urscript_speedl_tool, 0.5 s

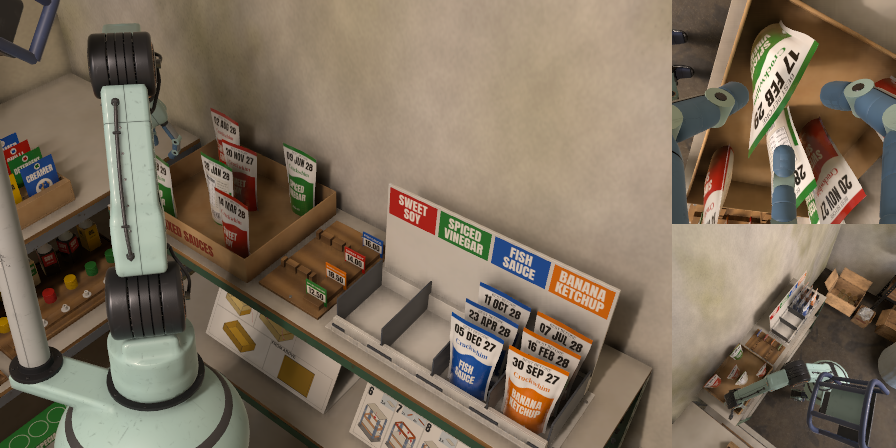R -414 957 1403, 3 99 12, 70 -11 71, 57, tips 0 -36 147, 32 18 146, -32 18 147. Base. Camera 1146, 0 64 77, 100 1 0

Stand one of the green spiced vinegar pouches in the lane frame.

speedl(in_tool([-0.004, -0.014, 0.114, -0.01, 0.02, -0.03]), a=5)
rq_move(184)
set_thumb([0.000, 0.016, 0.000])
set_index([-0.011, -0.005, 0.000])
set_middle([0.014, -0.008, 0.000])
set_base([0.000, 0.000, 0.000])
